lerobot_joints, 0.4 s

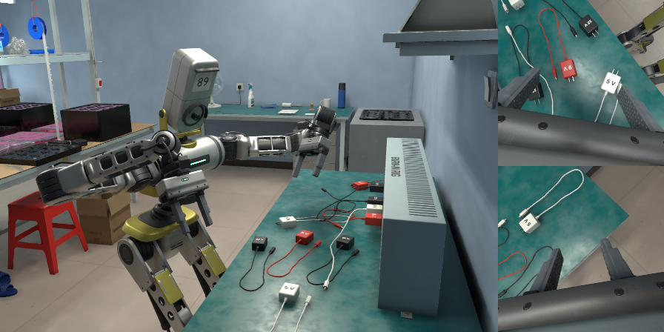R joints 127 75 -101 116 84 -88 52, 450 -351 205, 53 -11 -84, -20 -98 0, 54. L joints 84 51 -53 97 115 -95 -66, 437 165 199, -1 -58 -82, -88 40 -27, 110. Torso joints 274. Base. Camera 1126 -1007 605, -60 76 -27, 79 61 -3
{"right_j1.pos": 127.3, "right_j2.pos": 74.5, "right_j3.pos": -100.9, "right_j4.pos": 116.0, "right_j5.pos": 84.0, "right_j6.pos": -88.0, "right_j7.pos": 51.6, "right_grip.pos": 49, "left_j1.pos": 83.7, "left_j2.pos": 50.7, "left_j3.pos": -53.5, "left_j4.pos": 96.6, "left_j5.pos": 114.5, "left_j6.pos": -95.5, "left_j7.pos": -66.4, "left_grip.pos": 100, "t1.pos": 274.4, "forward.pos": 0.0, "left.pos": 0.0, "turn_left.pos": 0.0}

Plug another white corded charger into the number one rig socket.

{"right_j1.pos": 127.1, "right_j2.pos": 74.6, "right_j3.pos": -101.0, "right_j4.pos": 116.2, "right_j5.pos": 83.9, "right_j6.pos": -87.8, "right_j7.pos": 51.7, "right_grip.pos": 49, "left_j1.pos": 82.0, "left_j2.pos": 49.2, "left_j3.pos": -59.0, "left_j4.pos": 95.1, "left_j5.pos": 116.8, "left_j6.pos": -105.4, "left_j7.pos": -71.7, "left_grip.pos": 100, "t1.pos": 276.0, "forward.pos": 0.0, "left.pos": 0.0, "turn_left.pos": 0.0}
